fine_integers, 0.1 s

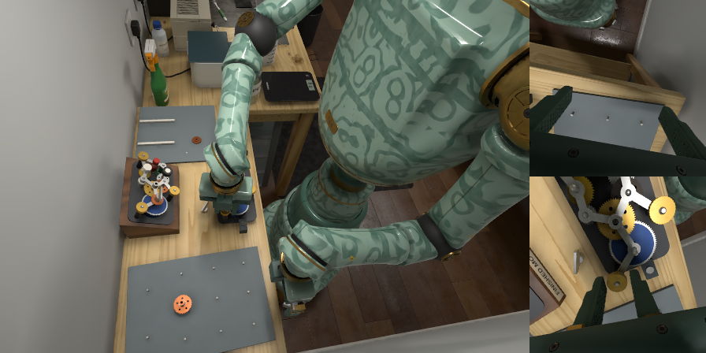R 393 76 74, 1 1 -100, -96 27 -1, 31. L 298 278 92, 0 1 -100, 9 100 1, 110. Base. Camera 449 394 731, -22 -50 -84, -97 23 12
39272,7627,7430,-18855,24978,26,3072,29811,27755,9168,1450,31337,113,11000,0,0,0

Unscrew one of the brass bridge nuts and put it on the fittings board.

39307,7641,7491,-11520,29175,59,3072,29816,27756,9161,1451,31339,113,11000,-5,1,0
